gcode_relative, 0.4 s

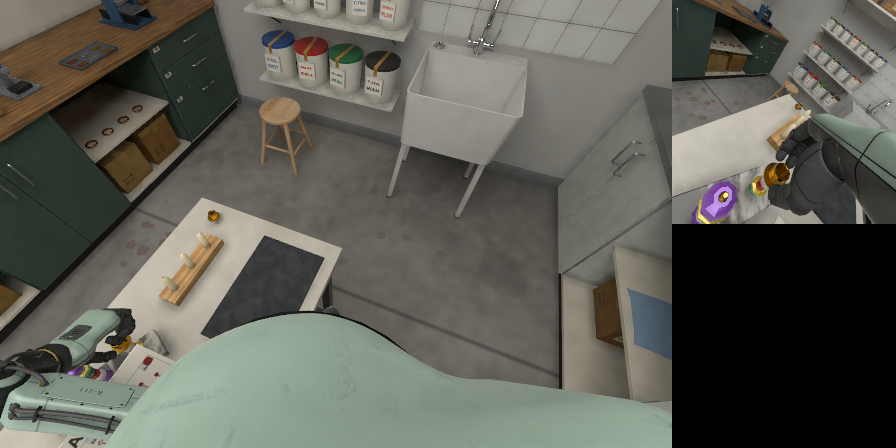R 422 412 144, 0 0 -100, 90 -43 0, 36, tips 19 28 149, 31 84 150, 8 83 150, -13 49 77. Base. Camera 98 -23 878, 53 -18 -83, -32 -95 0

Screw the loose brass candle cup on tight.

G91 G1 X0.1 Y0.1 Z0.3 A0.1 B-0.1 C32.6 S36.1
M100 (ring) 0.0 -0.1 1.0
